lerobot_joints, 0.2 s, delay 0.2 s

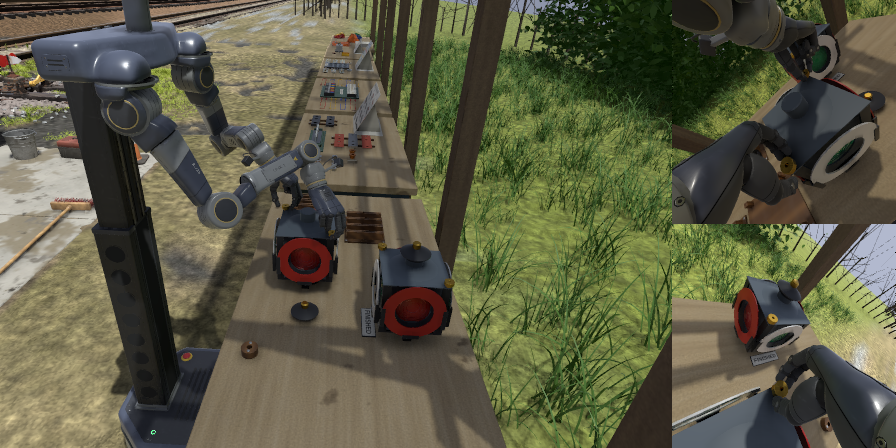R joints -3 38 -44 74 -11 -103 88, 537 -74 213, 1 1 -100, 64 -76 -1, 17, tips 14 31 124, 24 64 125, 5 62 124, -10 43 56, -22 41 51. L joints 68 30 -114 121 1 -79 47, 379 82 216, 0 -1 -100, -99 16 -1, 31, tips 15 -24 124, 24 -70 126, 7 -70 126, -10 -40 66, -21 -39 60. Torso joints 820. Base. Camera 553 -1158 841, 0 87 -48, 100 3 5
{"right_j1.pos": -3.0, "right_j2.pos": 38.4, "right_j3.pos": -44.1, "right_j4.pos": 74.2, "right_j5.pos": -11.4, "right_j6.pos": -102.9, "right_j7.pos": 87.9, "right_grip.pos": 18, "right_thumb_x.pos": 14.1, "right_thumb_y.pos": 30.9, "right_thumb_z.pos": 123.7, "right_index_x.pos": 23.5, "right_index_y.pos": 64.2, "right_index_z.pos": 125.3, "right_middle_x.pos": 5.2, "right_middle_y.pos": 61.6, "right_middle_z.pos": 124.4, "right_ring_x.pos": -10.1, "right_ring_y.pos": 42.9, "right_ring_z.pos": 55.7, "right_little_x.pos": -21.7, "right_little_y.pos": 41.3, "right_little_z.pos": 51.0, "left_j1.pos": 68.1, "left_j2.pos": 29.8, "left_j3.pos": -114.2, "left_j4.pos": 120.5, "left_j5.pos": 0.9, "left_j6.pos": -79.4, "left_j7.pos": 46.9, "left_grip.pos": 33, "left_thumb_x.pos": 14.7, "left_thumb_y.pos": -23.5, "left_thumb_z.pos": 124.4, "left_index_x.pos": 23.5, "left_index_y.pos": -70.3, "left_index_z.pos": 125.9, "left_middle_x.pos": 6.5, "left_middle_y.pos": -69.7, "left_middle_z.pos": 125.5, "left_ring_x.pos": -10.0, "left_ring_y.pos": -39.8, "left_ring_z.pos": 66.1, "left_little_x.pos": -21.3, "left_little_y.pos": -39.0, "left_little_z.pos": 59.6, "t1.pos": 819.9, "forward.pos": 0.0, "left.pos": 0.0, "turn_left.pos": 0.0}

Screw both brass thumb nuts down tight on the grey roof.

{"right_j1.pos": -8.7, "right_j2.pos": 42.2, "right_j3.pos": -39.9, "right_j4.pos": 66.3, "right_j5.pos": -11.2, "right_j6.pos": -108.2, "right_j7.pos": 97.9, "right_grip.pos": 2, "right_thumb_x.pos": 18.2, "right_thumb_y.pos": 50.9, "right_thumb_z.pos": 116.6, "right_index_x.pos": 21.5, "right_index_y.pos": 52.3, "right_index_z.pos": 121.3, "right_middle_x.pos": 6.2, "right_middle_y.pos": 54.6, "right_middle_z.pos": 121.4, "right_ring_x.pos": -10.3, "right_ring_y.pos": 43.2, "right_ring_z.pos": 55.4, "right_little_x.pos": -21.7, "right_little_y.pos": 42.2, "right_little_z.pos": 51.0, "left_j1.pos": 67.9, "left_j2.pos": 29.8, "left_j3.pos": -114.2, "left_j4.pos": 120.3, "left_j5.pos": 0.9, "left_j6.pos": -79.4, "left_j7.pos": 46.8, "left_grip.pos": 33, "left_thumb_x.pos": 14.8, "left_thumb_y.pos": -23.1, "left_thumb_z.pos": 124.4, "left_index_x.pos": 23.5, "left_index_y.pos": -70.3, "left_index_z.pos": 125.9, "left_middle_x.pos": 6.6, "left_middle_y.pos": -69.6, "left_middle_z.pos": 125.5, "left_ring_x.pos": -10.1, "left_ring_y.pos": -39.9, "left_ring_z.pos": 66.1, "left_little_x.pos": -21.0, "left_little_y.pos": -38.9, "left_little_z.pos": 59.6, "t1.pos": 819.8, "forward.pos": 0.0, "left.pos": 0.0, "turn_left.pos": 0.0}
